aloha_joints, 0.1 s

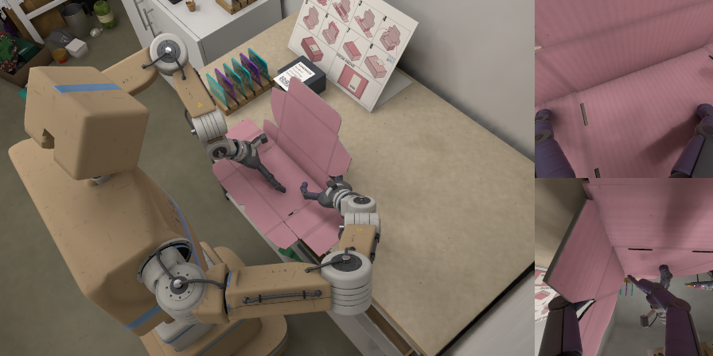R joints 93 39 -125 84 -1 33 -20, 475 -113 899, 10 85 -51, -100 9 -3, 46, tips 0 -35 146, 0 28 146. L joints 102 -1 -126 107 -49 -40 -96, 445 32 849, 61 -22 -76, -34 -94 0, 126, tips 0 101 126, 0 -103 128. Torso joints 471. Base. Camera 60 -624 1968, 25 48 -84, 79 -60 -11
[1.779, -0.023, -2.192, 1.874, -0.852, -0.705, -1.679, 1.00, 0.000, 0.101, 0.126, 0.000, -0.103, 0.128, 1.620, 0.679, -2.187, 1.470, -0.009, 0.585, -0.346, 0.37, 0.000, -0.035, 0.146, 0.000, 0.028, 0.146, 0.471, 0.000, 0.000, 0.000]

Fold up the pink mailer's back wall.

[1.762, -0.033, -2.201, 1.858, -0.854, -0.710, -1.672, 1.00, 0.000, 0.100, 0.127, 0.000, -0.098, 0.132, 1.619, 0.661, -2.205, 1.465, -0.011, 0.580, -0.512, 0.27, 0.000, -0.030, 0.146, 0.000, 0.031, 0.147, 0.470, 0.000, 0.000, 0.000]
